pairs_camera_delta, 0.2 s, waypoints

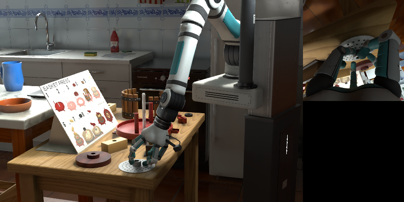R -28 221 1547, -40 89 22, -91 -40 -6, 54, tips 0 -4 143, 26 -8 108, 30 41 146, -30 41 146, -25 -9 108. Base. Camera 578, -2 -97 -23

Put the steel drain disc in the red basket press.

position x=+0 y=+4 z=+1 rotation rx=-0.1 ry=-0.1 rz=+0.0 grip=+1 thumb thumb_x=+0 thumb_y=+0 thumb_z=+0 index index_x=+0 index_y=+0 index_z=+0 middle middle_x=+0 middle_y=+0 middle_z=+0 ring ring_x=+0 ring_y=+0 ring_z=+0 little little_x=+0 little_y=+0 little_z=+0
